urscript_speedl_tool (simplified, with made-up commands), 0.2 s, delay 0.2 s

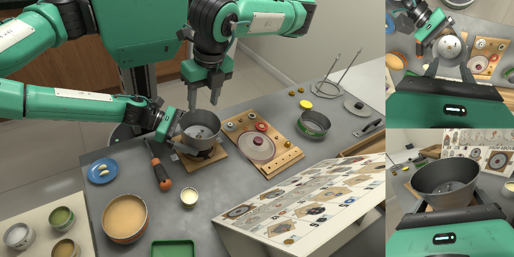R 45 492 416, 94 26 -22, -23 1 -97, 105. L 47 357 414, 0 100 0, 88 0 47, 54. Base. Camera 550, 4 74 67, 100 -6 0

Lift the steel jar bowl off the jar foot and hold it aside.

right: speedl(in_tool([0.040, -0.003, -0.013, 0.00, 0.00, 0.00]), a=5)
right: rq_move(25)
left: speedl(in_tool([0.003, -0.001, -0.017, 0.00, 0.00, 0.00]), a=5)
left: rq_move(131)
set_base([0.000, 0.000, 0.00])
